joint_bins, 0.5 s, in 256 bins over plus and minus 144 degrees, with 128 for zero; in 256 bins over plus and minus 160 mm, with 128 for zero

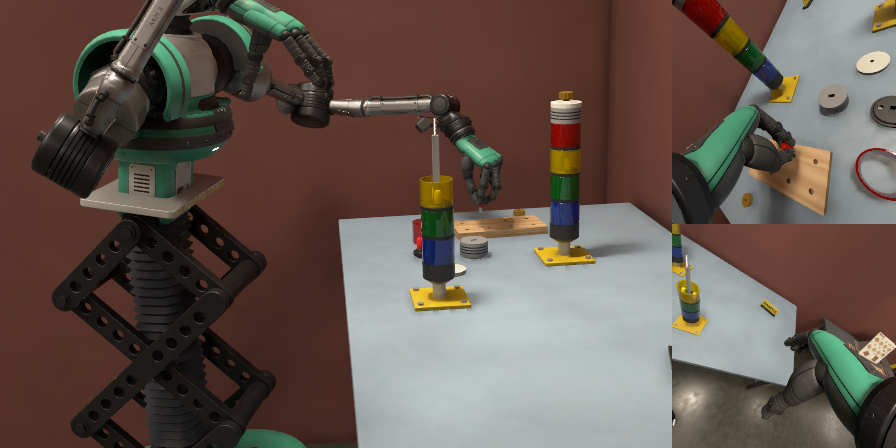R joints 29 73 29 120 82 -109 22, 379 -399 426, 0 1 -100, 100 0 0, 96, tips 15 -12 123, 21 106 124, 4 106 125, -13 107 122, -28 104 102. L joints 48 52 -40 81 74 -58 -21, 594 309 89, 0 0 -100, -84 54 0, 3, tips 15 -36 124, 24 -51 126, 7 -58 125, -10 -41 57, -22 -41 52. Torso joints 237. Base. Camera 743 -1616 580, -23 94 -27, 97 23 -6

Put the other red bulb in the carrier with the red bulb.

128 128 128 128 128 128 128 255 128 128 128 128 128 128 128 128 128 128 128 128 128 128 128 123 129 126 146 119 128 142 0 128 128 128 128 128 128 128 128 128 128 127 127 128 128 128 128 128 128 128
